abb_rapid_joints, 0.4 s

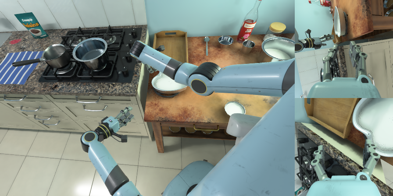R joints 51 -13 40 -40 -76 -54, 693 -215 137, 34 -46 -82, -82 27 -50, 104. L joints 17 4 75 74 -80 5, 513 67 116, 21 -92 -34, -8 33 -94, 34. Torso joints 535. Camera 118 175 792, 49 -27 -83, -63 -77 -12
T_ROB_R: MoveAbsJ [51.2,-12.6,40.5,-39.5,-76.0,-53.6], vmax, fine, tool0;
T_ROB_R: g_MoveTo 103.8;
T_ROB_L: MoveAbsJ [16.9,4.5,75.2,73.7,-79.7,5.5], vmax, fine, tool0;
T_ROB_L: g_MoveTo 34.3;
Set_torso [534.7];

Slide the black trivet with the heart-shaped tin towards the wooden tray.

T_ROB_R: MoveAbsJ [48.0,-15.7,44.3,-26.3,-93.2,-61.7], vmax, fine, tool0;
